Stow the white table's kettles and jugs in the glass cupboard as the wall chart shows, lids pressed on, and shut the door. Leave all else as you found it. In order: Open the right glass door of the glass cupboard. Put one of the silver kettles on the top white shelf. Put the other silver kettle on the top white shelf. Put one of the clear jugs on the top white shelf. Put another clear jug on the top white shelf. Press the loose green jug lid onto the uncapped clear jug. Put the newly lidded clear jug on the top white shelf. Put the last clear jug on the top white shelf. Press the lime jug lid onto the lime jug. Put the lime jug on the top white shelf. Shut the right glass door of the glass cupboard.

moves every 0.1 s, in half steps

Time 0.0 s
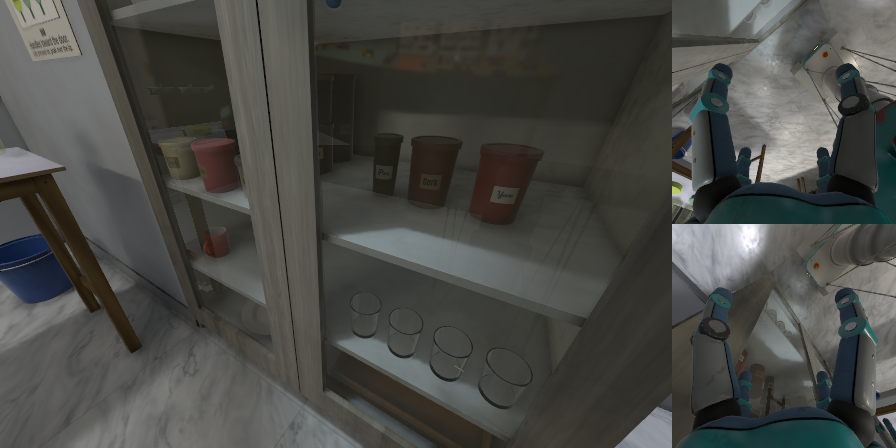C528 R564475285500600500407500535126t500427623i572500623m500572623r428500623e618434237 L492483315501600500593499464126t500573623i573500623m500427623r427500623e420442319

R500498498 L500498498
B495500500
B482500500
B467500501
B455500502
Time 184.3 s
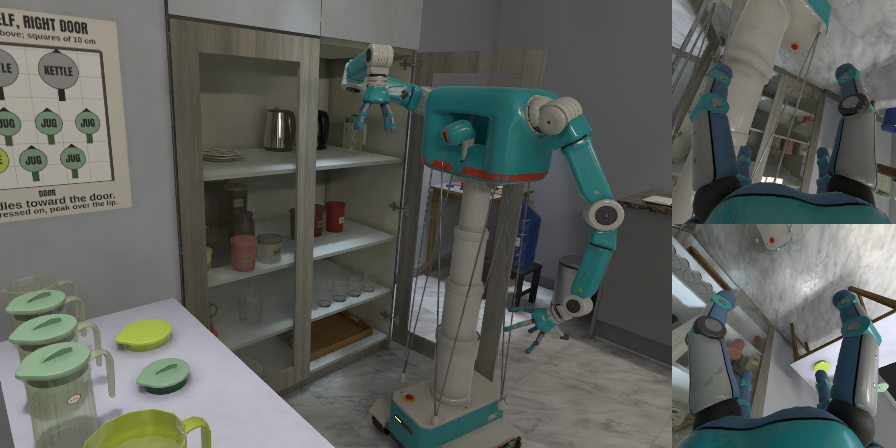C516 R529522614500600500436500423125t500431623i570500623m500569624r430500624e514482684 L660682591445570546522565427126t500573623i573500623m500427623r427500623e697573572

L500498500 B542503539
B547503541
R498498496 B552504543
L500498500 B556505546
R500498498 B560505546
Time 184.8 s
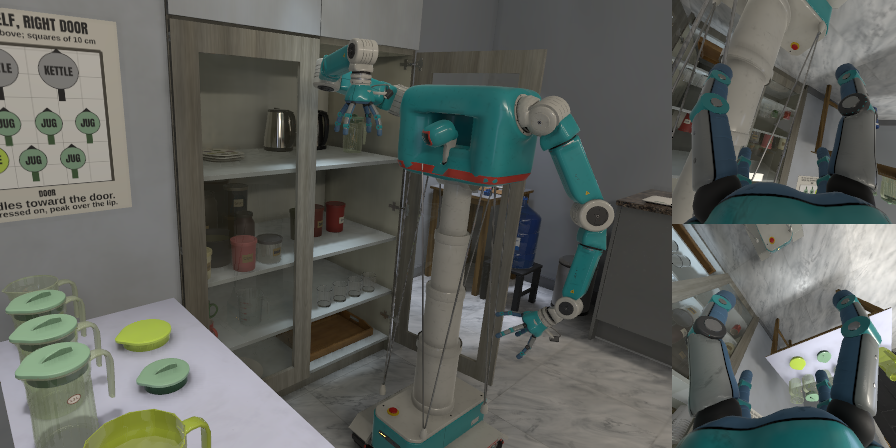C516 R513522581500600500450500413125t500431623i570500623m500569624r430500624e489482652 L646682581438570536534565432126t500573623i573500623m500427623r427500623e687573570

B564506545
B568507546
B570507546
B571507544
B573507544
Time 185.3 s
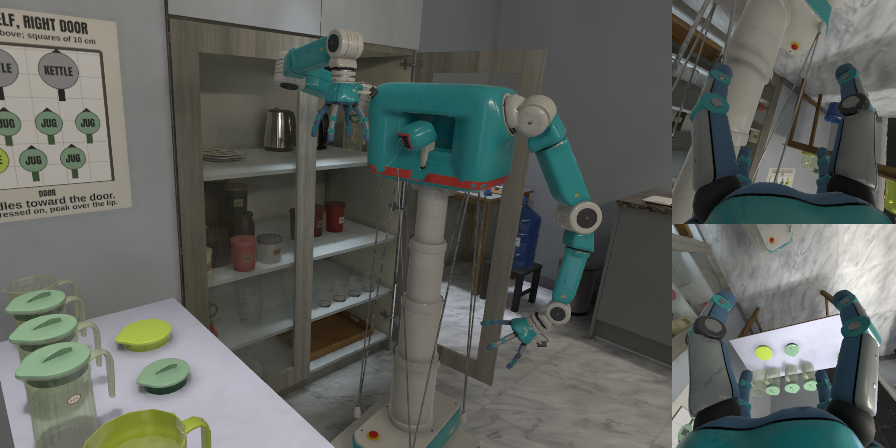C516 R501522541500600500468500405125t500431623i570500623m500569624r430500624e463482602 L632682567432570523546565439126t500573623i573500623m500427623r427500623e673573563

B574508542
B574508542
B574509541
B574509539
B573510536
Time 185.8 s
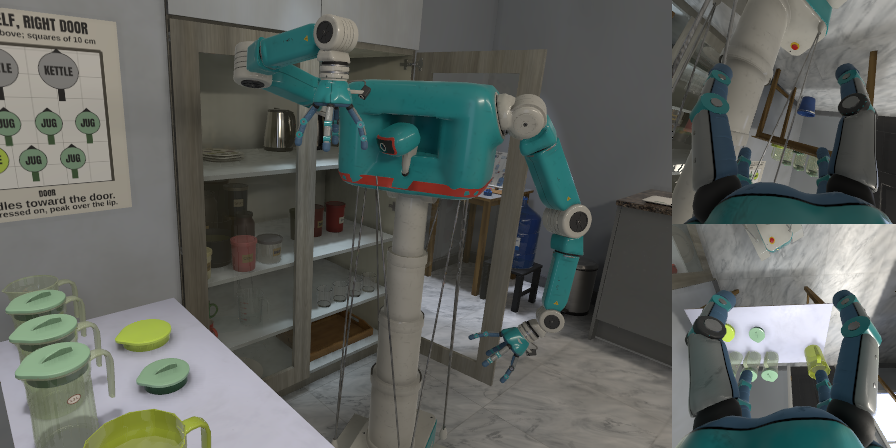C516 R496522489500600500491500400125t500431623i570500623m500569624r430500624e446482544 L618682544429570507559565452126t500573623i573500623m500427623r427500623e660573551

B572510535
B569510533
B567510530
B564511526
B561511524
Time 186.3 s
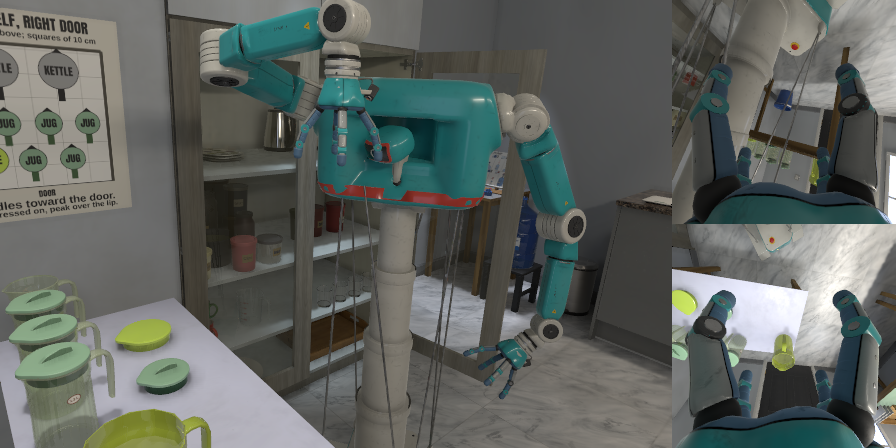C516 R501522447500600500510500400125t500431623i570500623m500569624r430500624e441482490 L609682524429570494567565464126t500573623i573500623m500427623r427500623e649573538

B558511522
B554512518
R499498501 L500498500 B548512513
L500498500 B543512509
R500496506 B537513505
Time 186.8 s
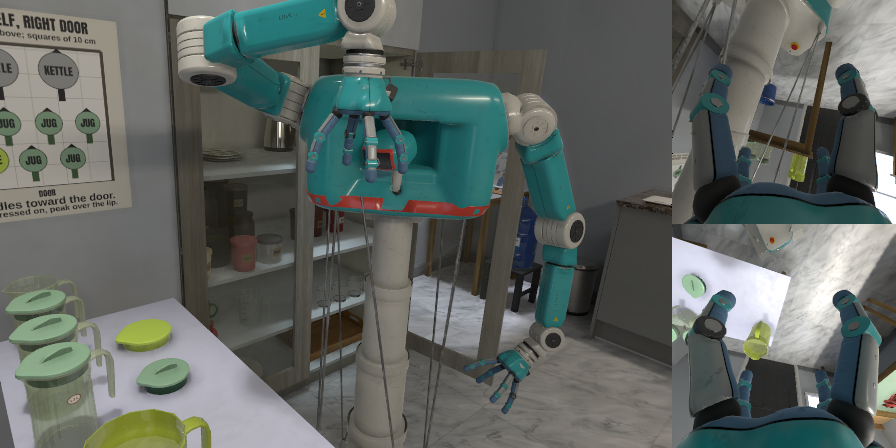C516 R507522419500600500522500402125t500431623i570500623m500569624r430500624e443482451 L606682510430570485571565472126t500573623i573500623m500427623r427500623e643573528

B531513500
B524513495
B518514491
B511514486
hold
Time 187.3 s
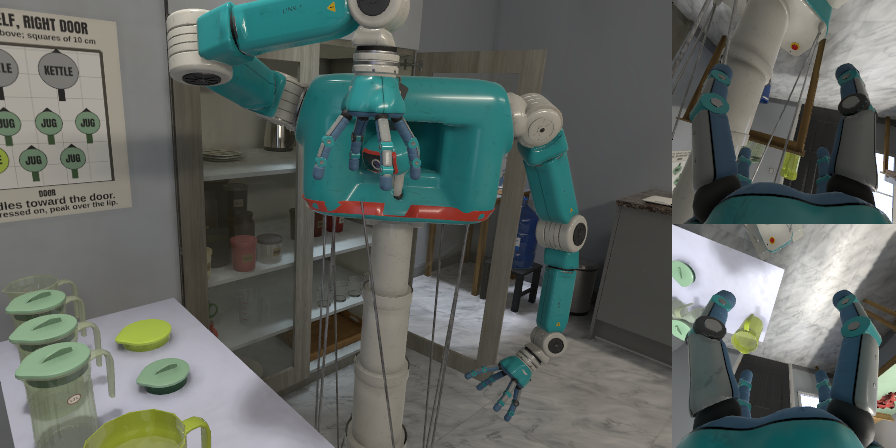C516 R509522407500600500525500403125t500431623i570500623m500569624r430500624e444482436 L605682501431570482572565475126t500573623i573500623m500427623r427500623e641573521

hold
hold
hold
hold
hold
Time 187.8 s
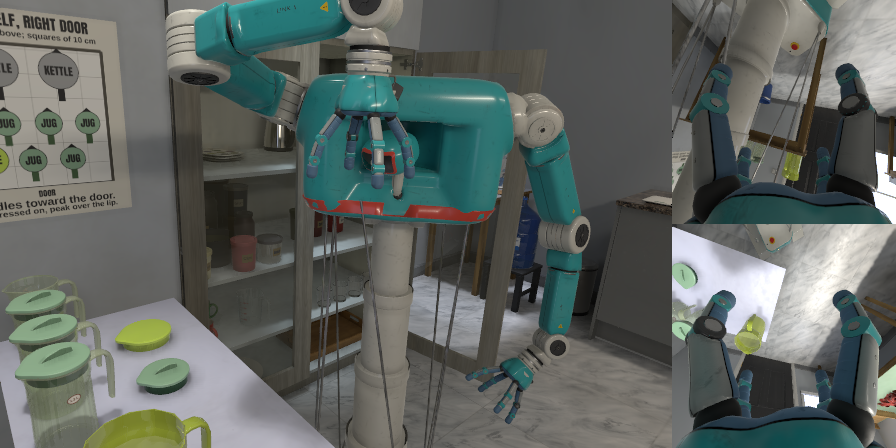C516 R508522408500600500524500403125t500431623i570500623m500569624r430500624e443482438 L605682500430570483571565474126t500573623i573500623m500427623r427500623e641573519

hold
hold
R478512506500502500500 B500500500
R451526508500504500500
R425540512500504500500
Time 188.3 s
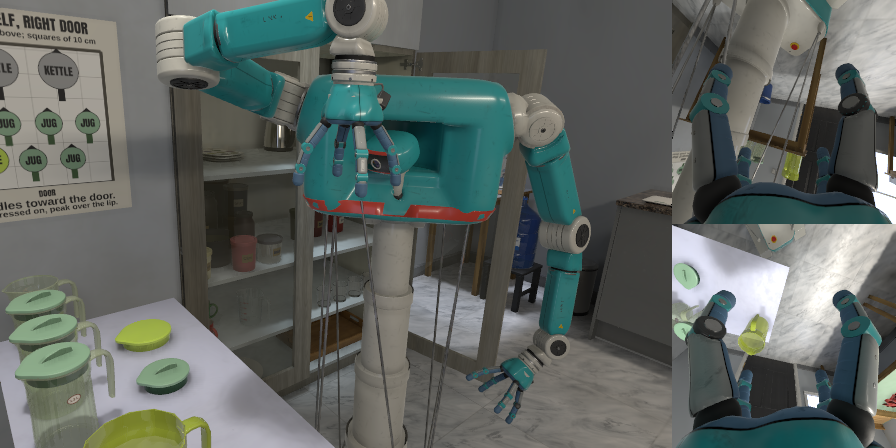C516 R503525409500600500522500403125t500431623i570500623m500569624r430500624e438484439 L605682500430570483571565474126t500573623i573500623m500427623r427500623e642573519

R412548515500506500500
R408552516500506500500
R408552516500506500500
R407552515500506500500
R405554516500506500500
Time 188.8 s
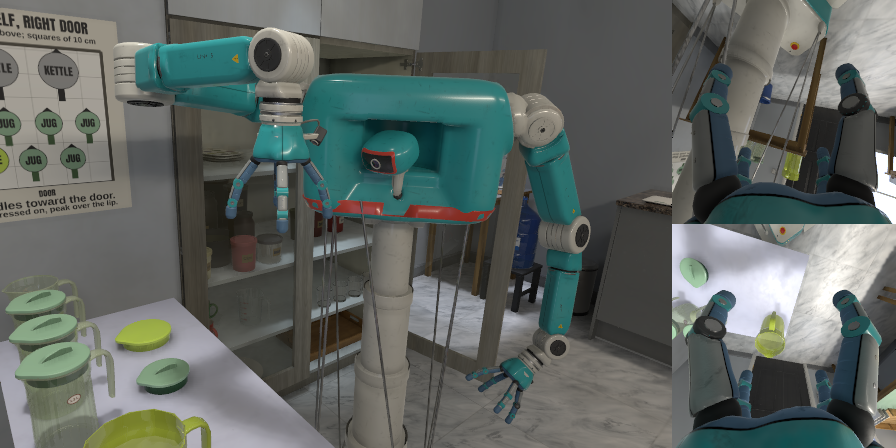C516 R477540413500600500516500401125t500431623i570500623m500569624r430500624e417493450 L605682500430570483571565474126t500573623i573500623m500427623r427500623e642573518

R405554516500506500500e434520558
R405552516501506502500e439512561
R407552515501506502500
R408554516500506500500
R407552515500508500500
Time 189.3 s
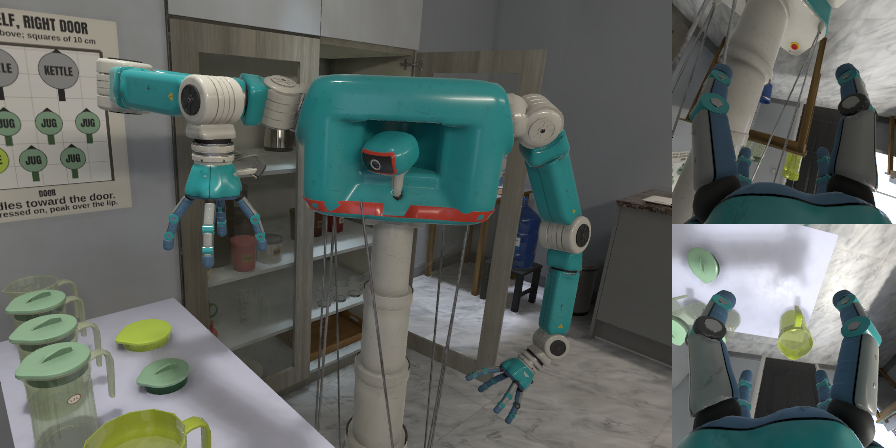C516 R454554416500600500511500401125t500431623i570500623m500569624r430500624e400497467 L605682500430570483571565474126t500573623i573500623m500427623r427500623e642573519

R405552516500508500500
R405552516500506500500
R407552515500506500500
R407554515500506503500
R407554515500506503500
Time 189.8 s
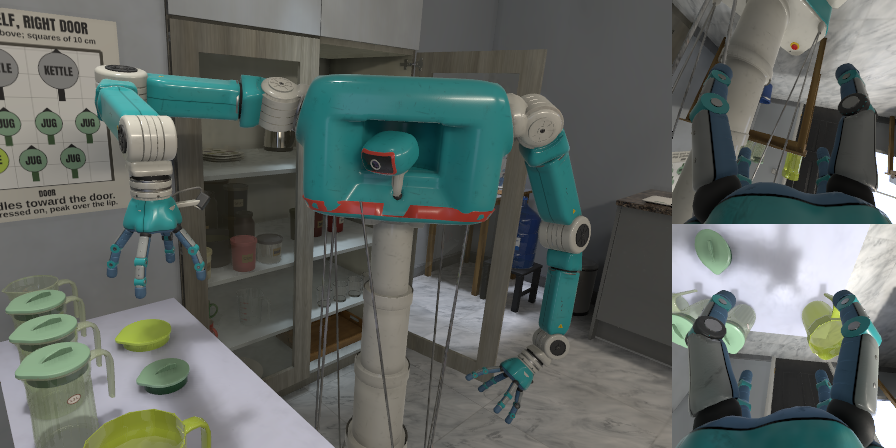C516 R428569420500600500505500400125t500431623i570500623m500569624r430500624e392500482 L605682500430570483571565474126t500573623i573500623m500427623r427500623e642573519

R407552515500506500500
R405552516500506500500
R405552516500506500500
R405552513500506500500e493508519
R405552513500508500500e495510512
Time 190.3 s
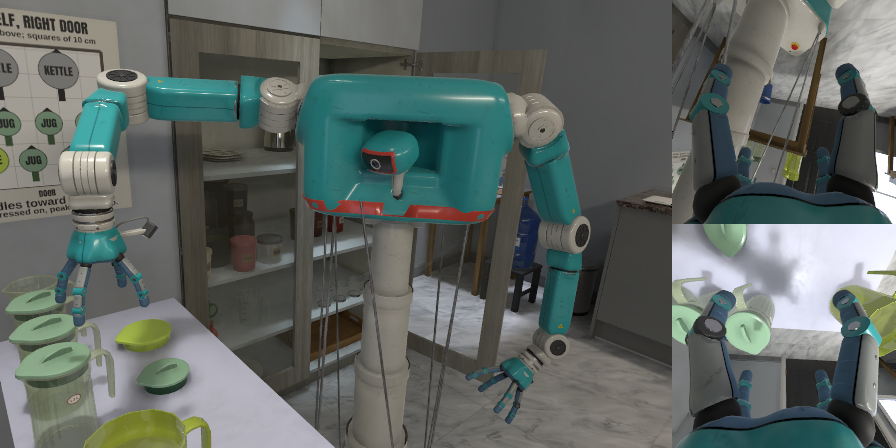C516 R400585424500600500499500400125t500431623i570500623m500569624r430500624e389503490 L605682500430570484571565474126t500573623i573500623m500427623r427500623e642573519

R408552513498508501500
R412552515498506501500
R418546513500504500500
R433536511500504500500
R451526508
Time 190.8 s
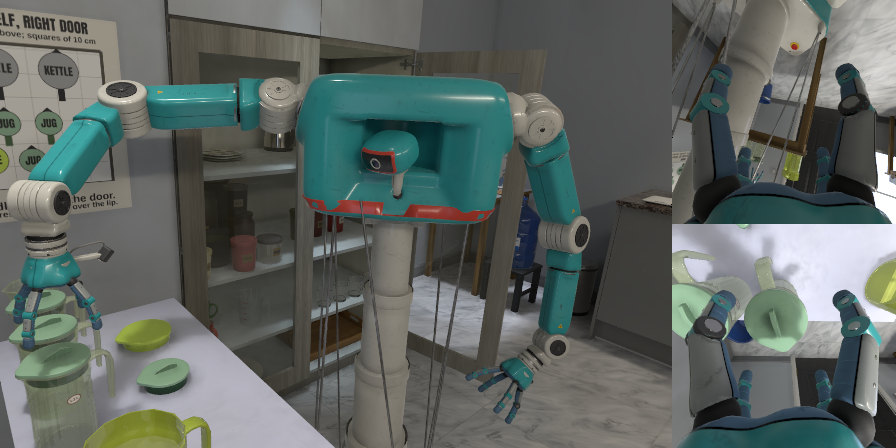C516 R379598427500600500493500400125t500431623i570500623m500569624r430500624e389509491 L605682500430570483571565474126t500573623i573500623m500427623r427500623e641573518

R476512503
R493502501
hold
R501498502
R501500502
R498510501500494500500
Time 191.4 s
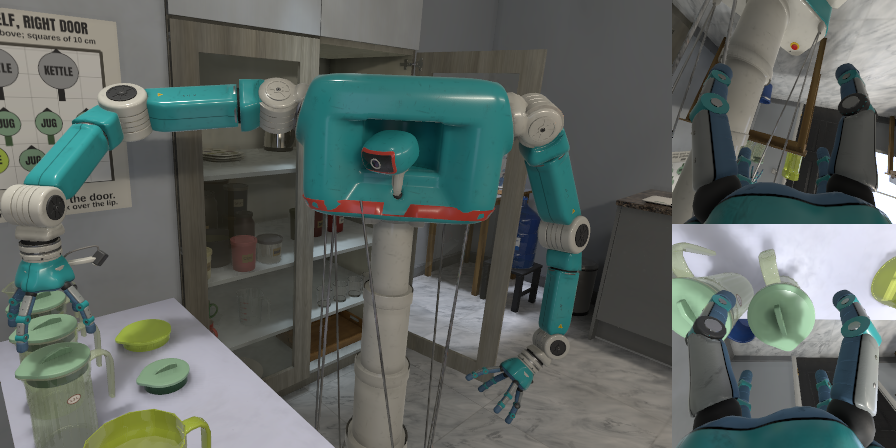C516 R377600428500600500494500400125t500431623i570500623m500569624r430500624e389510491 L605682500430570483571565474126t500573623i573500623m500427623r427500623e641573518

R498522501500486500500
R497532503500480500500
R497536503500478500500
R497536503500478500500
R500534503500480500500
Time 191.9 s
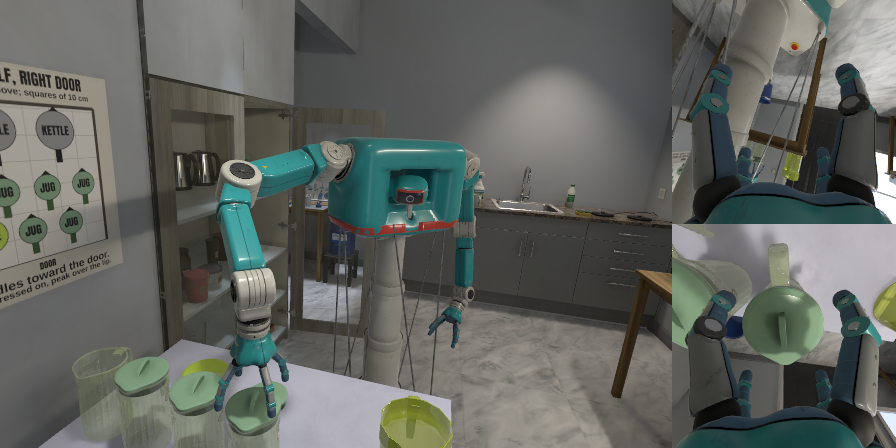C514 R465622405500600500564500423125t500431623i570500623m500569624r430500624e444529464 L618695590451570448574565517126t500573623i573500623m500427623r427500623e639586625

R498532500500486500500
R498530500500492500500t500504500i496500500m500497500r503500500
R500528500t500512500i488500500m500489500r511500500
R500526500t500512500
R500516502t500509500i489500500m500490500r510500500
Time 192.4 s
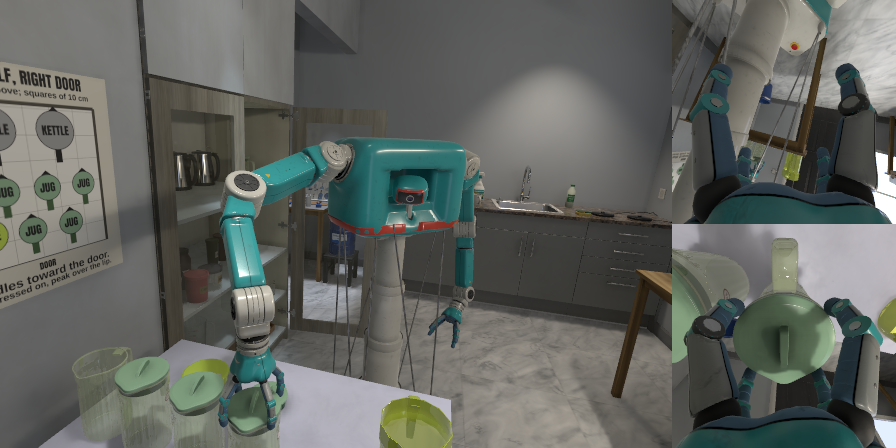C514 R465630406501600500568500427106t500441623i560500623m500560624r440500624e446535463 L618695590451570448574565517126t500573623i573500623m500427623r427500623e639586625

Rt500500501m500490499r510500499
Rt500496500i497500500m500498500r502500500
Rt500503501i489500501m500491501r509500501
Rt500510502i480500501m500483502r518500502
Rt500512502i478500501m500480501r521500501
